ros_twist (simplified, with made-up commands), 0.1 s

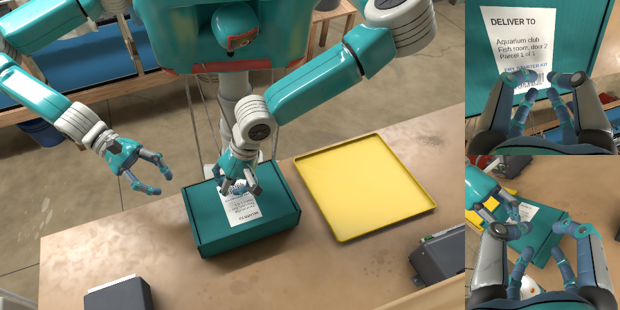R 474 -158 174, 44 77 -47, 21 -59 -78, 40, tips 0 -27 123, 26 0 123, 0 27 123, -26 0 123. L 453 -17 110, 10 -30 -95, 88 -42 23, 22, tips 0 17 123, 18 0 124, 0 -18 123, -17 0 123. Base. Camera 838 28 753, -59 -4 -80, 2 100 -7

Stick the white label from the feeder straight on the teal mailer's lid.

right_twist: {linear: {x: 0.000, y: 0.000, z: 0.000}, angular: {x: 0.00, y: 0.00, z: 0.00}}
right_gripper: {position: 0.040}
right_thumb: {thumb_x: 0.000, thumb_y: 0.000, thumb_z: 0.000}
right_index: {index_x: 0.000, index_y: 0.000, index_z: 0.000}
right_middle: {middle_x: 0.000, middle_y: 0.000, middle_z: 0.000}
right_ring: {ring_x: 0.000, ring_y: 0.000, ring_z: 0.000}
left_twist: {linear: {x: -0.010, y: -0.009, z: -0.056}, angular: {x: 0.00, y: 0.00, z: 0.00}}
left_gripper: {position: 0.022}
left_thumb: {thumb_x: 0.000, thumb_y: 0.000, thumb_z: 0.000}
left_index: {index_x: 0.000, index_y: 0.000, index_z: 0.000}
left_middle: {middle_x: 0.000, middle_y: 0.000, middle_z: 0.000}
left_ring: {ring_x: 0.000, ring_y: 0.000, ring_z: 0.000}
cmd_vel: {linear: {x: 0.000, y: 0.000}, angular: {z: 0.00}}
